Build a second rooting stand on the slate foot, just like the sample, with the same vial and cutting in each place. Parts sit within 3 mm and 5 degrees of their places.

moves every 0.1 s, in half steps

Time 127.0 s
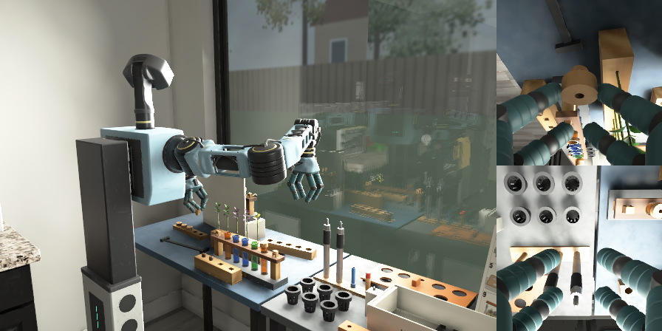C511 R544584562500600500429500570028t518477631i519522631m481522631r481478631e510545495 L442624666531587462578500562025t518520631i519479631m481488629r481511629e353549688

L540488349497506499500
L547486354499506498500
L560488360499506498500e613496514
L571488365499506498500
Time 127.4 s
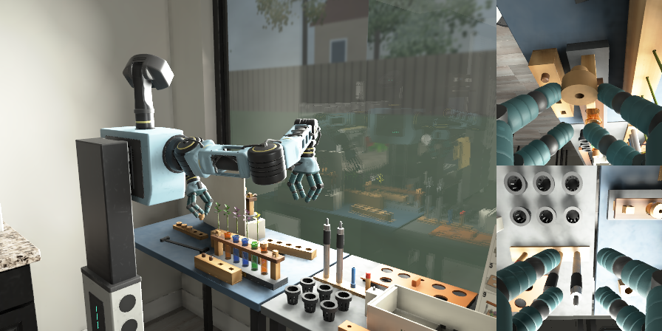C511 R544584562500600500429500570028t518477631i519522631m481522631r481478631e510545495 L450622643530587461580500560025t518520631i519479631m481488629r481511629e366549690

L583488374498506501500
L594486379497506499500
L605486389499506498500
L611486394499506498500e649504455
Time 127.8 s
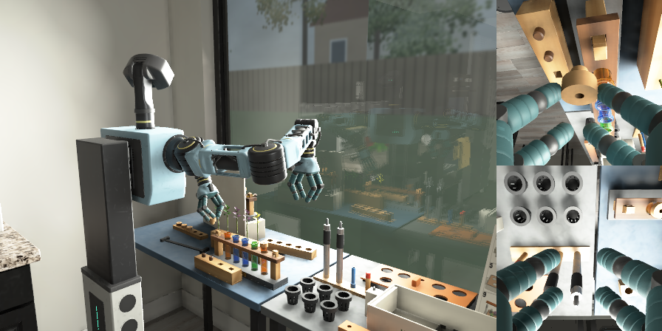C511 R544584562500600500429500570028t518477631i519522631m481522631r481478631e510545495 L464620624527587459582501557025t518520631i519479631m481488629r481511629e389550689

L616486398499506498500
L617486400499506498500
L617486400
L616488403501504497500
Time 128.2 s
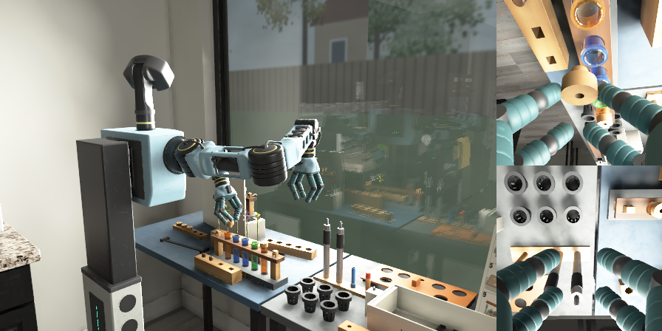C511 R545584562500600500429500570028t518477631i519522631m481522631r481478631e510546495 L481619610526587458584501554025t518520631i519479631m481488629r481511629e412551679

L613496405501504497500
L605506412501506497500
L579530431
L552548455498504497500
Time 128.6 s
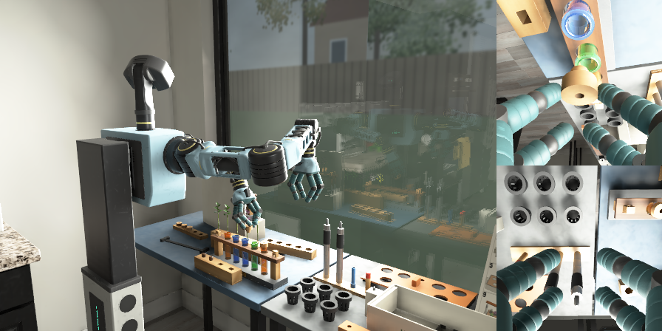C511 R545584562500600500429500570028t518477631i519522631m481522631r481478631e510546495 L500619594524587458586501551025t518520631i519479631m481488629r481511629e427555663

L526544477
hold
hold
hold
